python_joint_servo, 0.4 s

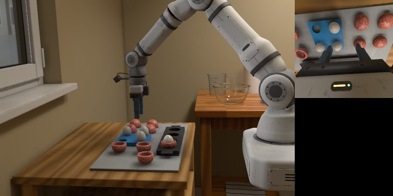R joints 25 35 96 0 48 -26, 572 -239 111, 0 0 -100, 2 -100 0, 68. Torso joints 556. Base. Camera 266 1190 440, 18 -97 -18, -98 -18 -4
arm.servo_j([0.438, 0.617, 1.678, 0.005, 0.845, -0.458])
arm.gripper.move(0.068)
torso.move(0.556)
base.move(0.000, 0.000, 0.000)

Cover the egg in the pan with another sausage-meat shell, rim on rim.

arm.servo_j([0.493, 0.802, 1.404, 0.002, 0.928, -0.510])
